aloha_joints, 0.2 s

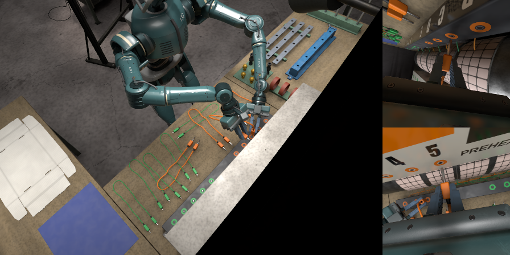R joints 106 28 -106 78 -100 65 -126, 649 -155 265, 52 0 -85, 0 -100 0, 15. L joints 80 20 -109 65 -27 15 -70, 629 -28 107, 41 -76 -50, 88 47 0, 15. Torso joints 395. Base. Camera 872 -577 1134, -40 31 -86, 72 68 -9
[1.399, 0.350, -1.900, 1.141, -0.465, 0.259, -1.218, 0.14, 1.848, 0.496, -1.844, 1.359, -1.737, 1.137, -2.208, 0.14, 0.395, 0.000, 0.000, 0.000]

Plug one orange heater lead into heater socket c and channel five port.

[1.376, 0.343, -1.886, 1.123, -0.469, 0.263, -1.234, 0.00, 1.839, 0.479, -1.842, 1.322, -1.743, 1.123, -2.224, 0.00, 0.395, 0.000, 0.000, 0.000]
